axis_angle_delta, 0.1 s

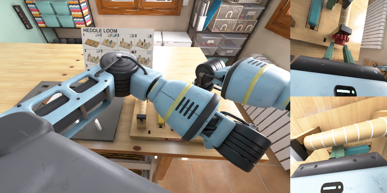R 558 -25 36, 0 0 -100, -94 -35 0, 0. L 437 -114 80, 63 -10 -77, 32 -87 37, 29. Base. Head 24 45. Camera 139 32 474, 65 29 -70, 40 -91 0

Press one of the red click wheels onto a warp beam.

right position: 0.0 0.0 -1.8; rotation: -0.22 0.97 0.10 0.7; gripper: 0.0
left position: 1.4 0.5 -0.4; rotation: 0.34 0.09 0.94 0.7; gripper: 2.0
base: 0.0 0.0 0.0
